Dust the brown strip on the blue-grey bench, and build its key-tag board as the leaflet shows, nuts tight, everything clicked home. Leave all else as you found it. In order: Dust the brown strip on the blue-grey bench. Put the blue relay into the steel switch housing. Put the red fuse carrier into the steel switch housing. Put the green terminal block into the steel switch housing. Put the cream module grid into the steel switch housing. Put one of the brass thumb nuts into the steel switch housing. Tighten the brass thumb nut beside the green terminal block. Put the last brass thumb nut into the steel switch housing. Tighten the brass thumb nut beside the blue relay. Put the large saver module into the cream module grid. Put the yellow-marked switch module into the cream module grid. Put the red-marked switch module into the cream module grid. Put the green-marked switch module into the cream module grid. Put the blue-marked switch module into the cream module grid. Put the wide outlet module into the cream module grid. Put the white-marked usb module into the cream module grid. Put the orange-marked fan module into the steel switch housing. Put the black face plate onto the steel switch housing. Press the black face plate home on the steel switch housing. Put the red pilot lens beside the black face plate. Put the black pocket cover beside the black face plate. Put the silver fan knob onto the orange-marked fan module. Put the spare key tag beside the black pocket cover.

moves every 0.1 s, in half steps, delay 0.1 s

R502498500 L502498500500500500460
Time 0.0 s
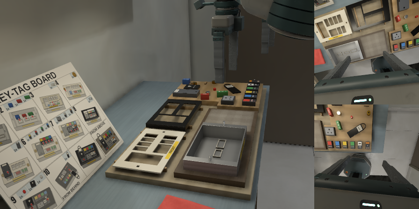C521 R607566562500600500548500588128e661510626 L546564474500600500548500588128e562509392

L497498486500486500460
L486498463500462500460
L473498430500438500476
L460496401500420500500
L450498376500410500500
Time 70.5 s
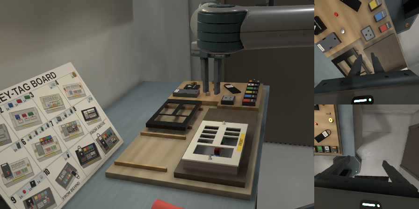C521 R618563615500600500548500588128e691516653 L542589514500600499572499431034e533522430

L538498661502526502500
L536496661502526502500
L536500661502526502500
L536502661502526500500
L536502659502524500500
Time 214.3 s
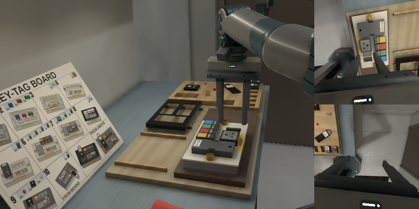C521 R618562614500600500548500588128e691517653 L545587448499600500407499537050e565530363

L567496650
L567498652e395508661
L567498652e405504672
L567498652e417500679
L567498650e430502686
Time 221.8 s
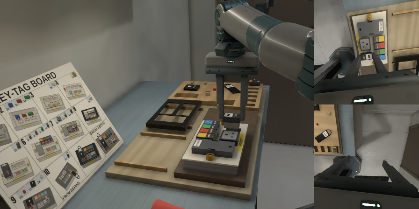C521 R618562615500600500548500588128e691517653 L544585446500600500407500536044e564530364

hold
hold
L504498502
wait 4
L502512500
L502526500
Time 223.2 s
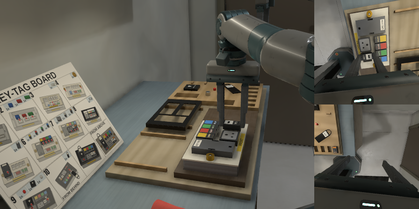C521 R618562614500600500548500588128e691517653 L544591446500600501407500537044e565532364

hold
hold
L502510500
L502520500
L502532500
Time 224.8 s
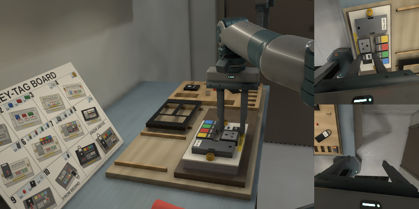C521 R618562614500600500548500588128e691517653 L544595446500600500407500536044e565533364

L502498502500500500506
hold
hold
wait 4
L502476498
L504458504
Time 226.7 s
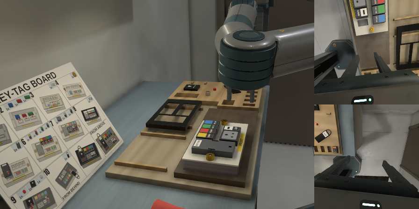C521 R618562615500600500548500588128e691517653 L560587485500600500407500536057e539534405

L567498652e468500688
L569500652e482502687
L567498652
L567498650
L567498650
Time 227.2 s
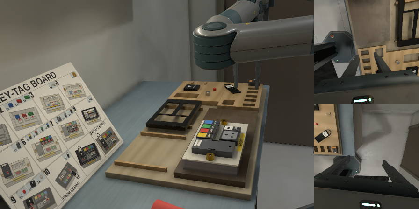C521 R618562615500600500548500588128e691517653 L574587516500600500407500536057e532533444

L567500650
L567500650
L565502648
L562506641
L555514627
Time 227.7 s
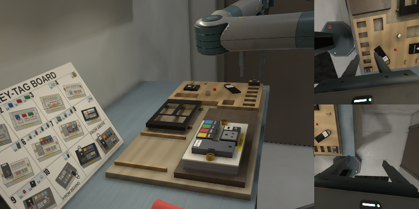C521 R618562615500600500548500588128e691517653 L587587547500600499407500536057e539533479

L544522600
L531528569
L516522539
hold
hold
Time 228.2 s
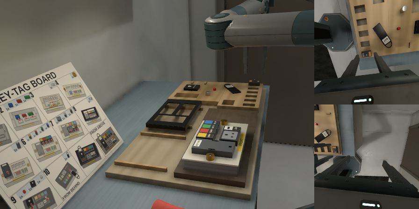C521 R619562615500600500548500588128e691517653 L596591567500600499407500536057e548534497

hold
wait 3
L500498496
hold
L500498496
L500498496
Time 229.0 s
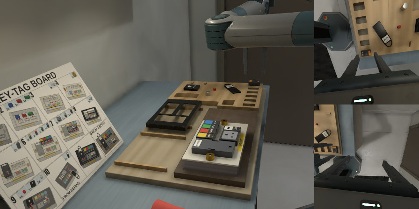C521 R618562615500600500548500588128e691517653 L596592567500600500407500536057e549535498

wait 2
L502520496
L504542496
L504556496
L504554496
L502536498
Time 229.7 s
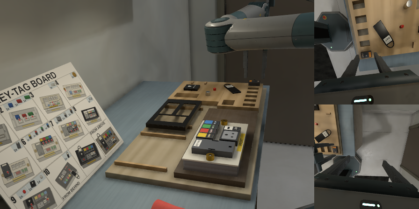C521 R618562615500600500548500588128e691517653 L596597567500600500407500536057e549538497

hold
L502504498
hold
hold
L500498498500500500473
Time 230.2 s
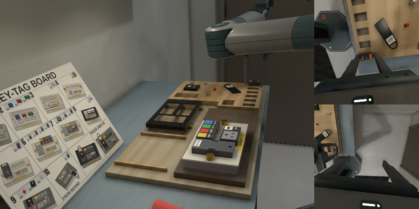C521 R618562615500600500548500588128e691517653 L596602567500600500407500536057e549541497

hold
hold
L502498498
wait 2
L502462498
L499426492
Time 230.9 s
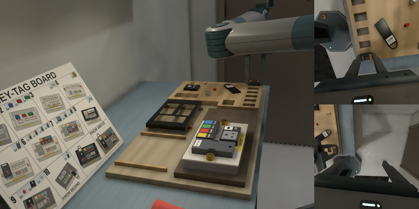C521 R618562615500600500548500588128e691517653 L596602567500600500407500536044e549541497

L487394467
L473392434e465416447
L455414394e448414403
L442442363e441434371
L436470344
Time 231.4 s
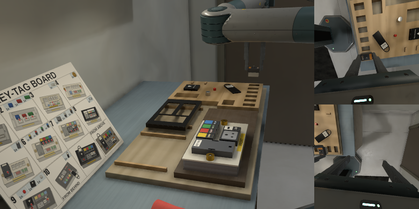C521 R618562615500600500548500588128e691516653 L592584557499600501407499536044e544528490

L433486336
L431494334
L431498334
L431500332
L431500332
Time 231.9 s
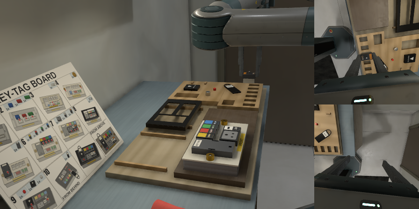C521 R618562615500600500548500588128e691517653 L578581525500600501407499536044e533525457

L431500332
L431500332e524508297
L431500334e540506295
L431500334e556506299
L433500334e573506304
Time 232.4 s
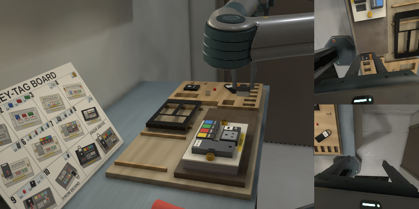C521 R618562615500600500548500588128e691517653 L563581492500600501407500536044e535527416

L433502336e586506313
L436504344e592506332
L441508355e592506358
L452516384
L465520413
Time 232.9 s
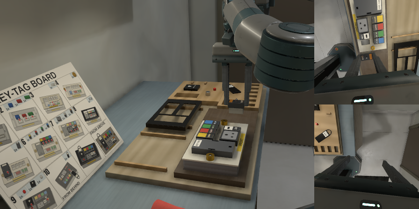C521 R618562614500600500548500588128e691517653 L550582460500600501407500536044e552528379

L481518450
hold
hold
hold
hold
hold
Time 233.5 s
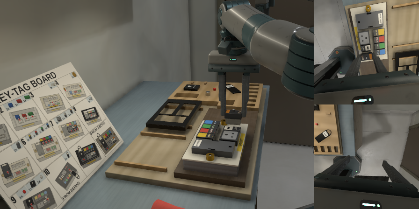C521 R618562615500600500548500588128e691517653 L546585452500600500407500536044e560529369

hold
L502498502
hold
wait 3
L502510502
L502524502
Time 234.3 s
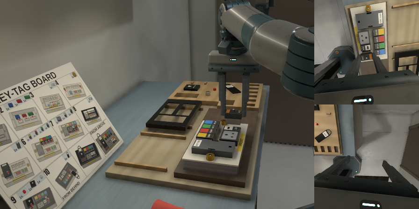C521 R618562615500600500548500588128e691517653 L546585452500600500407500536044e560529369

L504534502
L502534500
L504524500
hold
hold
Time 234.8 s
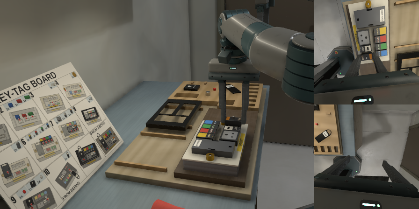C521 R618562615500600500548500588128e691517653 L546591452500600500407500536044e560531369

L502500500
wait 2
L502510500
L502520500
L502532500
L502536502
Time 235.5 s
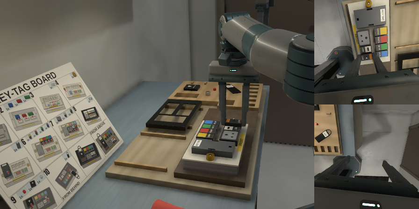C521 R618562615500600500548500588128e691517653 L546593452500600500407500536044e560532369

L502528502
hold
L502508500
L502498500
hold
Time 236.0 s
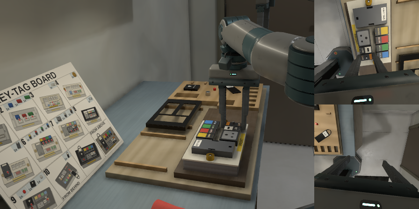C521 R619562615500600500548500588128e691517653 L546595452500600500407500536044e560533369

L502496500
hold
hold
hold
L502496502500502500510
L502496502500502500506
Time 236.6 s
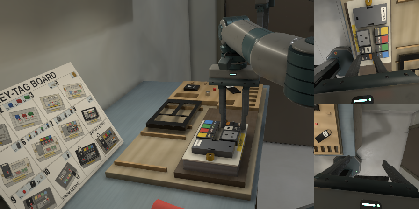C521 R618562614500600500548500588128e691517653 L546595452500600500407500536044e560533369

hold
hold
L502500498
hold
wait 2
L502476500
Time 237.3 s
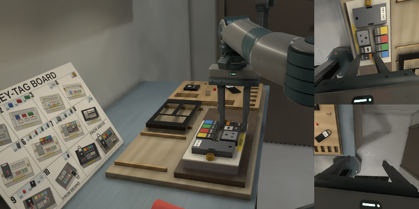C521 R618562615500600500548500588128e691517653 L546595452500600500407500537050e560532369

L498456504
L482444526
L461448552e450484559
L436462585
L418476607500500500537
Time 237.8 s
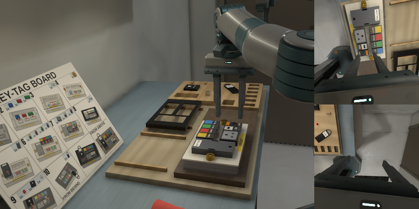C521 R618562614500600500548500588128e691517653 L543587457500600500407500537050e557531372

L407488620
L404494624
L404496626
L404498626e441498638
L402502626
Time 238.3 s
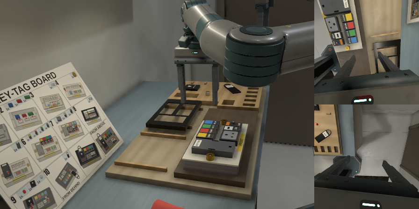C521 R618562615500600500548500588128e691517653 L524585481501600500407501537087e542531396

L404508624
L409518616
L420528600
L441538574
L461542548
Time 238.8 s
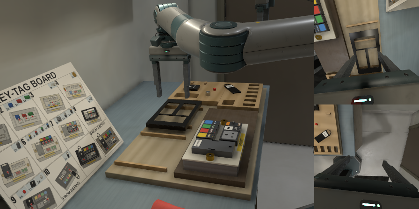C521 R618562615500600500548500588128e691517653 L506588505501600500407501537087e534531423

L480534524
hold
hold
hold
hold
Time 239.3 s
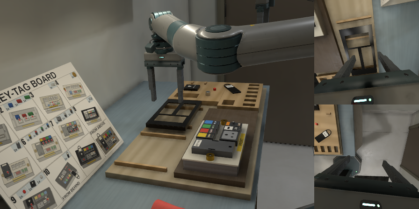C521 R618562615500600500548500588128e691517653 L502593509500600500407500537087e533534430

hold
hold
L500498496
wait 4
L502526498500498500500
L500552498
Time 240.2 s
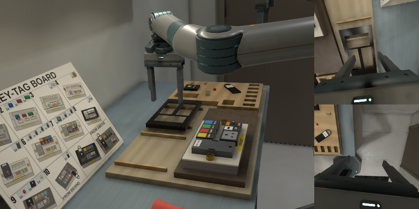C521 R618562615500600500548500588128e691517653 L502593509500600500407500537087e533534430

L500562498
L500552498500498500500
L502528500
hold
hold
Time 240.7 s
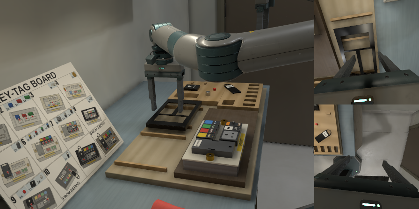C521 R618562615500600500548500588128e691517653 L502603509500600500407500536087e533538430

hold
L502498498500500500472
hold
hold
hold
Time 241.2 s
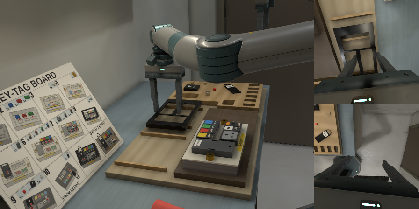C521 R618562615500600500548500588128e691517653 L502603509500600500407500536074e533539430

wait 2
L500470498
L502440496
L506410481
L516400460
L529410423
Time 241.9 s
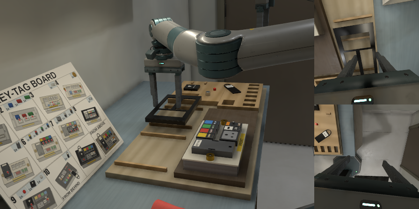C521 R618562615500600500548500588128e691517653 L502596509500600500407500536074e533535429

L539430392
L549456367
L554474356e539488364
L556488354
L556494352
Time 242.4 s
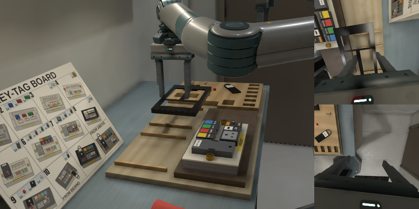C521 R618562615500600500548500588128e691517653 L509583488499600501407499536074e537530409

L556498352
L556502352
L554506356
L553510362
L545518383
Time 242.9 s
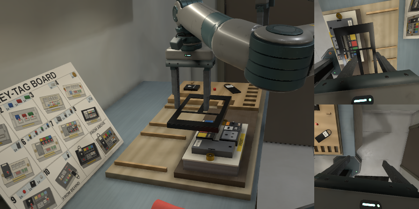C521 R618562615500600500548500588128e691517653 L519583459499600501407499536074e551529381

L535526408
L523534445
L511536473
L505526491
L502514498
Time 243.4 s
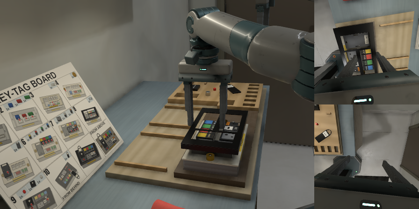C521 R618562614500600500548500588128e691517653 L526588442500600500407500536074e563530366

hold
hold
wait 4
L502498502
hold
hold
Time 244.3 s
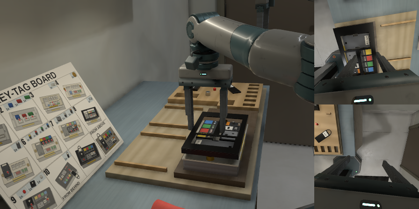C521 R618562614500600500548500588128e691517653 L526590442500600500407500536074e563531365

hold
hold
L504498500
L504500500
L504504500
L504508500
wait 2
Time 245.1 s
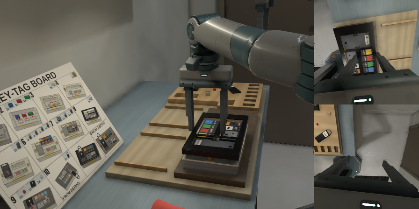C521 R618562614500600500548500588128e691517653 L526591442500600500407500536074e563531366

L502500500
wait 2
L502500500
L502502498
L502504498
L502504498
